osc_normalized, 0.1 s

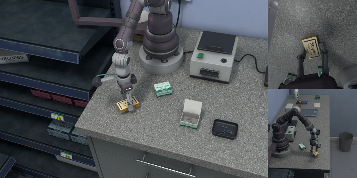R 270 -39 945, 0 0 -100, -71 -70 0, 37. Camera 900 276 1733, -63 -29 -72, -33 94 -8

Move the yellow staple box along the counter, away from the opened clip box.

[0.000, 0.000, 0.000, 0.000, 0.000, 0.000, 0.28]
